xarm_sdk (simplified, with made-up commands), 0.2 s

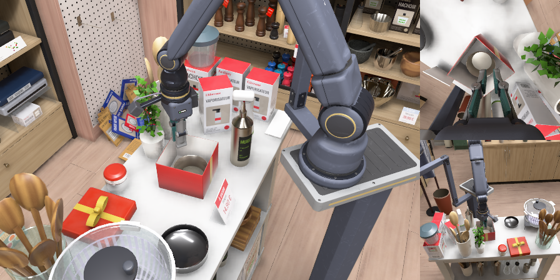R 366 -239 122, 0 0 -100, 10 -100 0, 14. Camera 532 431 761, -25 -68 -69, -94 34 0
arm.set_servo_cartesian([365.7, -239.2, 121.6, 179.9, 0.2, 5.5])
arm.set_gripper_position(123)

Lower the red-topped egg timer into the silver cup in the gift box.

arm.set_servo_cartesian([400.7, -210.5, 122.6, 179.9, 0.2, 4.5])
arm.set_gripper_position(477)
